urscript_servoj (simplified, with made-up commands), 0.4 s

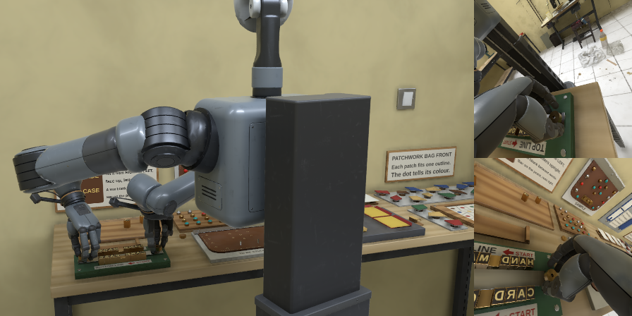R joints 70 12 -92 98 46 -110 150, 447 84 45, 2 -1 -100, 69 -73 2, 28, tips 17 24 124, 25 69 125, 6 68 124, -13 41 60. L joints 54 56 -62 83 105 -104 -129, 495 278 45, -2 0 -100, 97 24 -2, 28, tips 17 -24 124, 26 -69 125, 6 -69 125, -13 -42 60. Torso joints 715. Base. Camera -795 635 578, 82 -54 -21, -55 -83 0
right: servoj([1.2151, 0.2025, -1.6013, 1.7148, 0.8113, -1.9167, 2.6097])
right: rq_move(182)
right: set_thumb([0.017, 0.024, 0.124])
right: set_index([0.025, 0.069, 0.125])
right: set_middle([0.006, 0.068, 0.124])
right: set_ring([-0.013, 0.041, 0.060])
left: servoj([0.9346, 0.9710, -1.0800, 1.4451, 1.8275, -1.8232, -2.2518])
left: rq_move(180)
left: set_thumb([0.017, -0.024, 0.124])
left: set_index([0.026, -0.069, 0.125])
left: set_middle([0.006, -0.069, 0.125])
left: set_ring([-0.013, -0.042, 0.060])
set_torso([0.715])
set_base([0.000, 0.000, 0.0000])

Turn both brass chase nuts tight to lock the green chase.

right: servoj([1.3716, 0.4881, -1.8328, 2.0233, 0.5056, -1.3865, 2.0931])
right: set_thumb([0.016, 0.025, 0.124])
right: set_index([0.025, 0.069, 0.124])
right: set_ring([-0.013, 0.040, 0.067])
left: servoj([0.7697, 1.1874, -0.9395, 1.5782, 2.0390, -1.3970, -1.6583])
left: rq_move(181)
left: set_thumb([0.017, -0.025, 0.124])
left: set_index([0.025, -0.069, 0.125])
left: set_ring([-0.013, -0.040, 0.067])
